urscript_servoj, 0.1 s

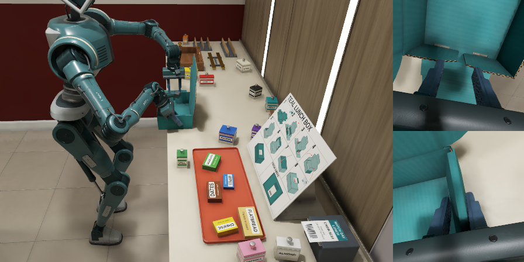R joints 39 40 -66 119 20 -82 68, 458 -143 856, 57 0 -82, 0 -100 0, 24. L joints 78 31 -91 102 78 -84 -20, 439 96 902, 2 -1 -100, -100 0 -2, 44. Torso joints 418. Base. Camera 423 -1437 1678, 7 83 -56, 100 -7 2
servoj([0.6827, 0.7031, -1.1506, 2.0685, 0.3424, -1.4382, 1.1890]) # right
rq_move(199) # right
servoj([1.3690, 0.5487, -1.5877, 1.7724, 1.3619, -1.4672, -0.3405]) # left
rq_move(152) # left
set_torso([0.418])
set_base([0.000, 0.000, 0.0000])

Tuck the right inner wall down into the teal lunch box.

servoj([0.6857, 0.7003, -1.1539, 2.0544, 0.3456, -1.4449, 1.1799]) # right
rq_move(255) # right
servoj([1.3525, 0.5393, -1.6031, 1.7381, 1.3568, -1.4611, -0.3571]) # left
rq_move(148) # left
set_torso([0.417])
set_base([0.000, 0.000, -0.0002])
